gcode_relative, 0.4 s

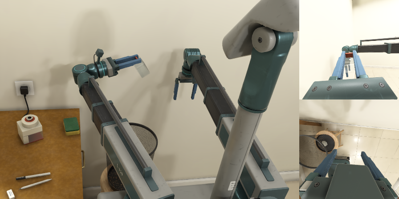R 793 -170 902, 0 0 -100, 0 -100 0, 80. L 696 103 1180, 22 -96 16, -98 -22 1, 23. Camera -563 353 1917, 78 -20 -59, -18 -98 10

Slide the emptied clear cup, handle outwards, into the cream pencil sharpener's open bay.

T2 G91 G1 X32.1 Y17.3 Z-106.9 A24.8 B8.1 C1.8 S17.2
